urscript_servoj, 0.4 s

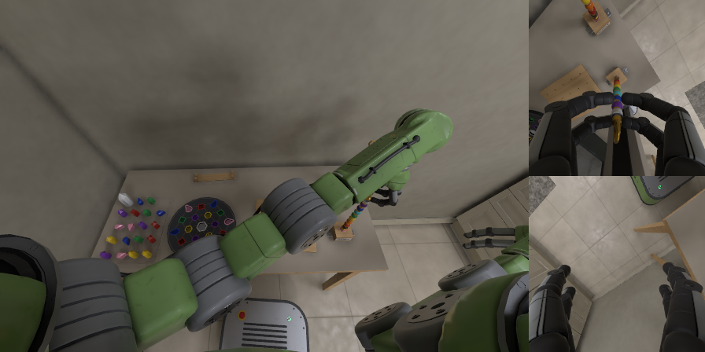R joints 63 4 81 23 128 137 6, 300 -634 219, 0 0 -100, 51 86 0, 126, tips 18 -74 147, 18 74 147, -18 74 147, -18 -74 147. L joints -54 51 40 13 47 -130 156, 439 -292 276, 0 0 -100, -56 -83 0, 7, tips 18 12 130, 18 -11 130, -18 -13 131, -18 14 130. Torso joints 775. Base. Camera 106 0 812, 58 4 -81, 6 -100 0
servoj([1.1039, 0.0743, 1.4094, 0.3938, 2.2355, 2.3929, 0.1005]) # right
rq_move(0) # right
set_thumb([0.018, -0.074, 0.147]) # right
set_index([0.018, 0.074, 0.147]) # right
set_middle([-0.018, 0.074, 0.147]) # right
set_ring([-0.018, -0.074, 0.147]) # right
servoj([-0.9372, 0.8833, 0.6959, 0.2292, 0.8203, -2.2681, 2.7312]) # left
rq_move(241) # left
set_thumb([0.018, 0.012, 0.130]) # left
set_index([0.018, -0.011, 0.130]) # left
set_middle([-0.018, -0.013, 0.131]) # left
set_ring([-0.018, 0.014, 0.130]) # left
set_torso([0.775])
set_base([0.000, 0.000, 0.0000])

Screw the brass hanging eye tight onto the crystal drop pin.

servoj([1.1044, 0.0735, 1.4103, 0.3940, 2.2356, 2.3932, 0.0998]) # right
servoj([-0.9509, 0.8819, 0.6569, 0.2911, 0.8369, -2.3009, 2.3788]) # left
rq_move(255) # left
set_thumb([0.018, 0.009, 0.126]) # left
set_index([0.018, -0.003, 0.126]) # left
set_middle([-0.018, -0.002, 0.124]) # left
set_ring([-0.018, 0.004, 0.125]) # left
